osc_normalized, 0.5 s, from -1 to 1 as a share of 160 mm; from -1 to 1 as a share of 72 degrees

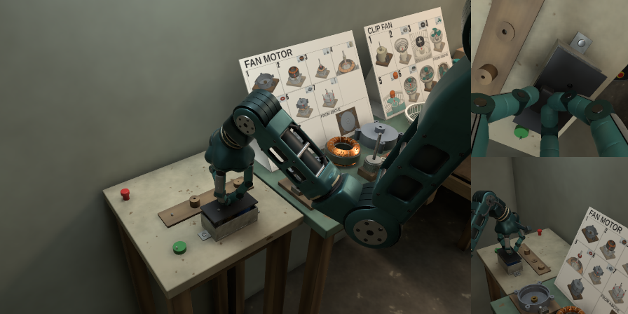R 440 121 71, 1 7 -100, -99 12 0, 6, tips 0 -22 152, 6 3 151, -5 3 151. Base. Camera -24 519 606, 61 -55 -57, -68 -74 -1

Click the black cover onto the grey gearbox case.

[-0.001, 0.003, -0.057, 0.003, 0.004, 0.000, 0.84, 0.000, 0.000, 0.000, 0.000, 0.000, 0.000, 0.000, 0.000, 0.000, 0.000, 0.000, 0.000]
